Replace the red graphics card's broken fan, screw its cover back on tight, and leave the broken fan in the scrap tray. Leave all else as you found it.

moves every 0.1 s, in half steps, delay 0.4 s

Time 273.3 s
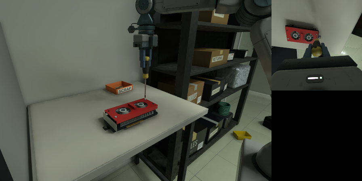C521 R514533402500600500560500580031e595481368

hold
hold
hold
R500502500
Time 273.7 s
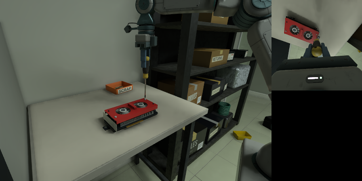C521 R514533402500600500541500591031e596482373

R500506498
R502512498
R502514498500502500500
R502508500500514500500
R502504500500532500500
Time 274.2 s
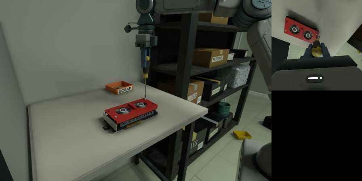C521 R514533402500600500541500591031e597483374

R500504500500554498500
R500504500500570498500
R500504500500588498500
R502504500500602498500
